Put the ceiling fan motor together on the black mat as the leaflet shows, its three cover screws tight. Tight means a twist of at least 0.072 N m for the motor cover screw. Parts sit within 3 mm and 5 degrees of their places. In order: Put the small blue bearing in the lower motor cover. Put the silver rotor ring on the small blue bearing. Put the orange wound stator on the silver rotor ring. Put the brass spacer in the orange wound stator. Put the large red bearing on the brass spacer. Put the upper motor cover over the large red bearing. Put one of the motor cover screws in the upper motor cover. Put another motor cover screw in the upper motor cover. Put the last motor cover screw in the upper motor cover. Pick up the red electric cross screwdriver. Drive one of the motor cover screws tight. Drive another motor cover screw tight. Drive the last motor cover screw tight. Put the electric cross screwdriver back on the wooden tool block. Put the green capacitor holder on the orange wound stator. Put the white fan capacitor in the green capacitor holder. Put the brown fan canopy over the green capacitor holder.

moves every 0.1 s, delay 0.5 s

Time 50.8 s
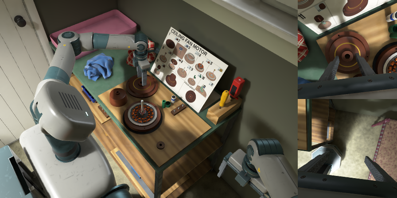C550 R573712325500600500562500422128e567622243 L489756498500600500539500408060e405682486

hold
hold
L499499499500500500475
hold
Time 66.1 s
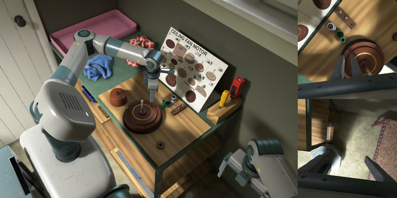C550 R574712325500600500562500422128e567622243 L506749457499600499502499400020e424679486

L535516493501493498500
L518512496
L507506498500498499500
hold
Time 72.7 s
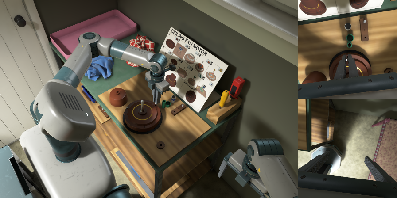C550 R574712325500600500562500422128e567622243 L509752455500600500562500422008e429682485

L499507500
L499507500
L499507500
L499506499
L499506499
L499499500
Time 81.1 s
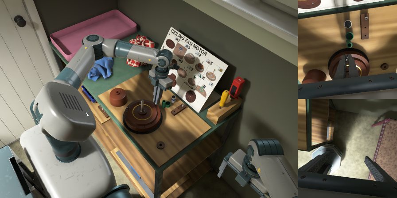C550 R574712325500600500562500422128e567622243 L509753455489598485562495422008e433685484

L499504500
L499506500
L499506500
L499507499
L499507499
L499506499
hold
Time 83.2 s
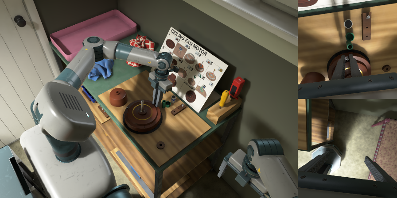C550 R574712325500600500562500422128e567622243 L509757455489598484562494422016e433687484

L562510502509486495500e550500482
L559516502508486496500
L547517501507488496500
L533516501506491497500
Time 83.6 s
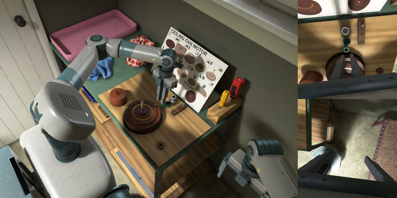C550 R573711325500600500562500422128e567622243 L517750455492599487567496426020e438684483

L517511501
hold
L501501501501499499500
hold
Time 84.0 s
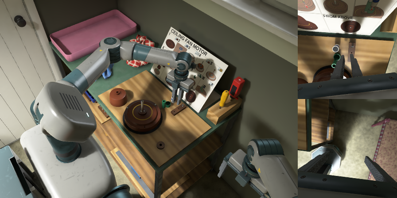C550 R574712325500600500562500422128e567622243 L538754456497600495578499438020e454684477

hold
hold
L498504500
L498508500
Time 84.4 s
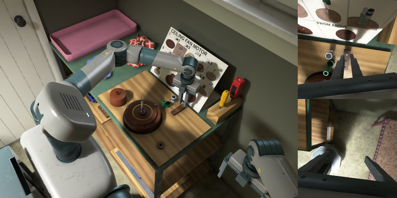C550 R574712325500600500562500422128e567622243 L544757456499600500582500443020e461685474

L498511500
L498510500
L499507500
hold
hold
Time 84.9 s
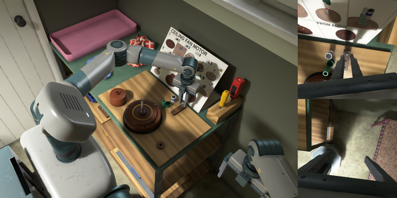C550 R574712325500600500562500422128e567622242 L545758456500600500582500443020e461685474

hold
L498499499500500499480
hold
hold
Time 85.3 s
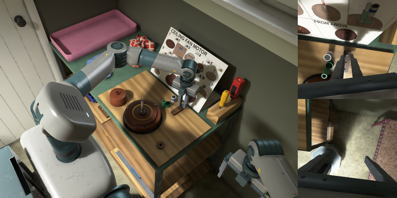C550 R574712325500600500562500422128e567622243 L544761456500600500582500443020e461687473

hold
hold
hold
L498491500
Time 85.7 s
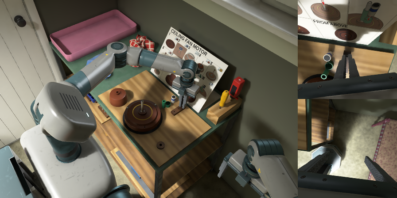C550 R574712325500600500562500422128e567622243 L544762456500600500582500443008e461688473

L496483498500499500500
L489472492500494500500
L479467484500489500500
L467468475500484500500
L457475468499482501500
L451483463499480501500
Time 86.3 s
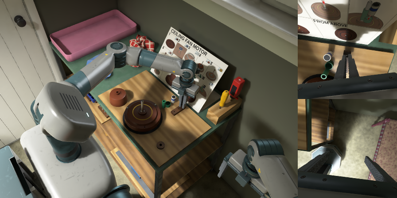C550 R574712325500600500562500422128e567622243 L544761456501600500582500443008e460687474

L448489461499480501500
L446494459499479501500
L446497459499480501500e479500507
L445501459499479501500e479501507
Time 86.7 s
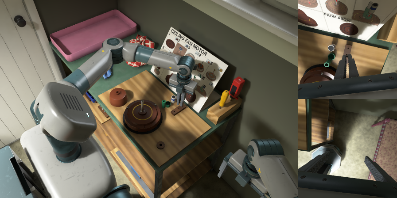C550 R574712325500600500562500422128e567622242 L539752452501600501588499452008e456683476

L446503459499479501500
L448506460499479501500
L453508464499480501500
L463509472499484501500
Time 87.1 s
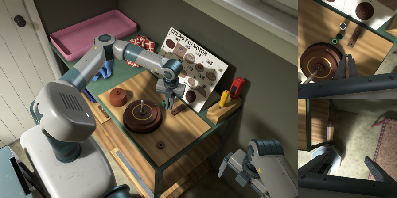C550 R574712325500600500562500422128e567622243 L522747439501600501596499473008e447681480

L475509481499488501500
L486506489499493501500
L493503495
hold
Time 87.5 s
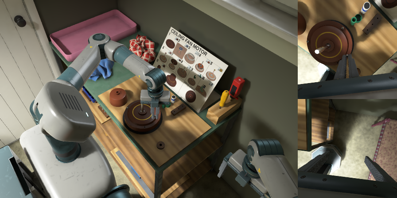C550 R574712325500600500562500422128e567622243 L505748426501600501600499497008e441682482

L498500499
hold
hold
hold
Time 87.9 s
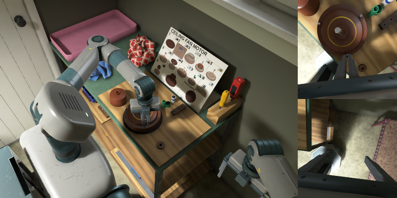C550 R574712325500600500562500422128e567622243 L495751419500600500599500513008e439685482

L499501500
L499503500
L499505500
L499507500
L499507500
L500507500
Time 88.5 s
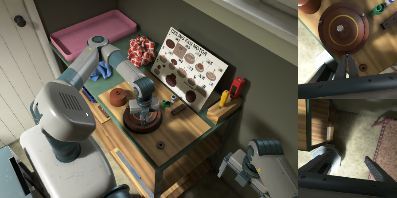C550 R574712325500600500562500422128e567622243 L494751418500600500599500514008e439685482

L500506500
L499506500
L499506500
L499505500
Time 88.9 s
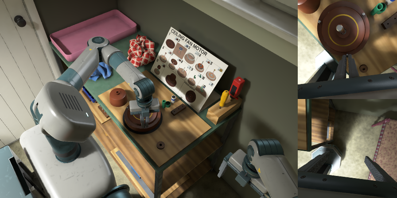C550 R574712325500600500562500422128e567622243 L494753418500600500599500514008e439686482

L499503500
hold
hold
hold
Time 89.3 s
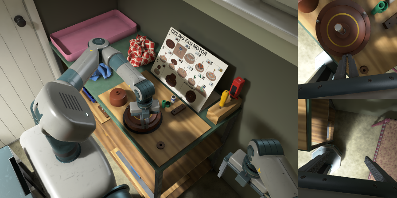C550 R574712325500600500562500422128e567622243 L494755418500600500599500514008e439688482

L499499499500500500510
L499499499500500500508
hold
L499499500
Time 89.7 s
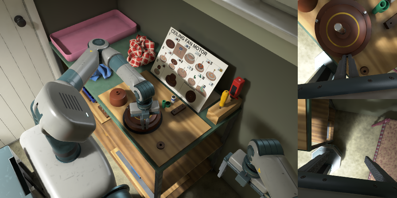C550 R574712325500600500562500422128e567622243 L494757418500600500599500514008e439689482

hold
hold
L502487501
L506474502501501500500e508479500
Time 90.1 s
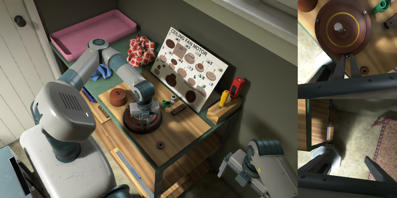C550 R574712325500600500562500422128e567622243 L494757418500600500599500514016e439689482

L518461507504506500500
L530456511507512500540
L542456516509516500540
L550460518510517500534
L555464520510517500500
L557468521511517499500
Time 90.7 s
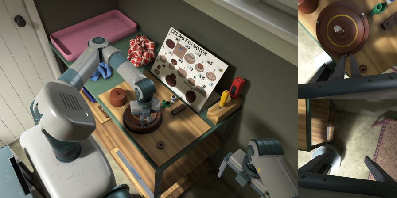C550 R574712325500600500562500422128e567622243 L496752419500600500599500513016e439687482

L559471522510516498500
L560474521510516497500
L561476522510516497500
L562478522510516497500
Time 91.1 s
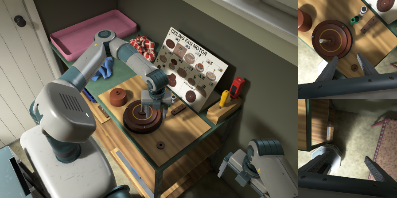C550 R574712325500600500562500422128e567622243 L510738424500599510600500496070e450675479

L563479523510516496500e529484480
L564481522510516495500e527485480
L564482522509517494500
L565484522509517494500
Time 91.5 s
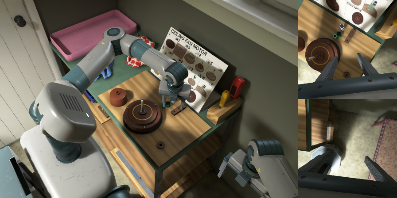C550 R574712325500600500562500422128e567622243 L530728431505598520597500477070e462668473

L565485523509517494500
L566486523510517493500
L567489522510518492500
L566491522509519492500
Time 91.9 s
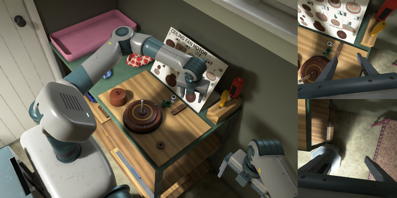C550 R574712325500600500562500422128e567622243 L552722438512595529591501459070e472662466

L563495520509519491500
L557500518508519491500
L544506514507515492500
L529509510505511494500
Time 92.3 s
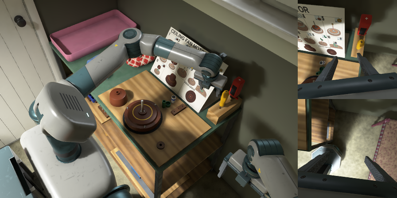C550 R574712325500600500562500422128e567622243 L574717445524591535582501442070e480660459

L515508505
hold
L501501501
hold
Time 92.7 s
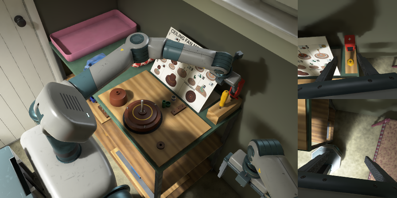C550 R574712325500600500562500422128e567622243 L595716451539585536567500426070e487661453

L498500501500500499500
L498499500
L498499500
hold
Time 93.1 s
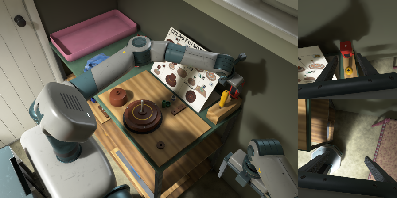C550 R574712325500600500562500422128e567622243 L601718453544582535562500421070e489664452

hold
hold
hold
hold
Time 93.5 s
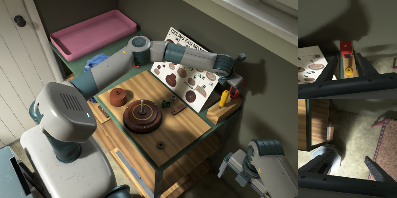C550 R574712325500600500562500422128e567622243 L601718453545582535562500421070e488664452

L503505505
L509513509
L515521514
L518524515
L518524516
L516521514
L514519513
L511515511
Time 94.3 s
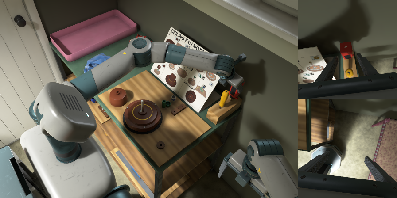C550 R574712325500600500562500422128e567622243 L603721455545582535562500421070e489665451

L507510507
hold
hold
hold
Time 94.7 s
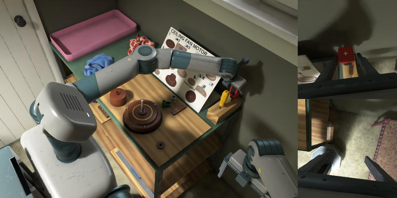C550 R574712325500600500562500422128e567622243 L610729460545582535562500421070e494671447

hold
L498499500500500500460
L498499500500500500460
L498499500500500500460
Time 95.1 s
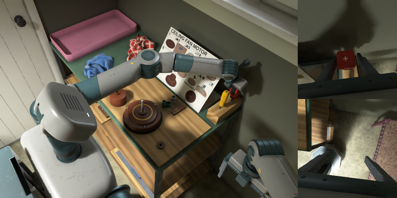C550 R574712325500600500562500422128e567622243 L613733462545582535562500421070e497674443

L498499500500500500460
L499499500500500500490
L499499500500500500490
L499499500500500499490
hold
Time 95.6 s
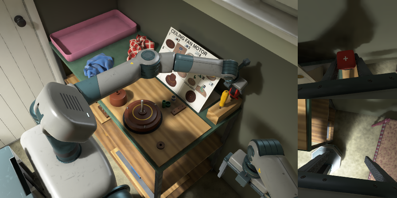C550 R574712325500600500562500422128e567622243 L613733462545582535562500421042e497674443

hold
hold
hold
hold
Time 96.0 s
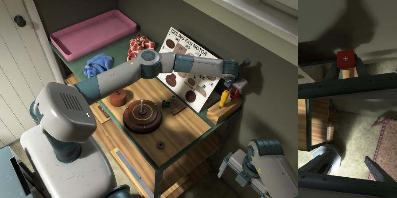C550 R574712325500600500562500422128e567622243 L613733462545582536562501421042e497674443

L499486500
L499472500
L499455500
L497444499
L492437498499498499500
L485435497499496500500
L473439496499491500500
